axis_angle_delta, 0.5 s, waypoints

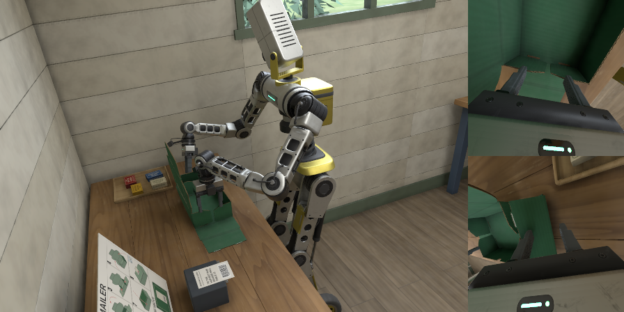R 482 -207 80, 20 42 -88, 9 -91 -41, 52. L 444 135 88, 4 -1 -100, -99 -10 -4, 74. Base. Camera 585 1304 892, -19 -87 -45, -96 27 -10

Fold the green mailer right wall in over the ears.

right position: -0.3 2.3 1.2; rotation: 0.89 -0.37 -0.28 5.4; gripper: 5.3
left position: -0.4 0.0 -1.5; rotation: 0.51 0.84 -0.16 0.6; gripper: 7.6
base: 0.0 0.0 0.0
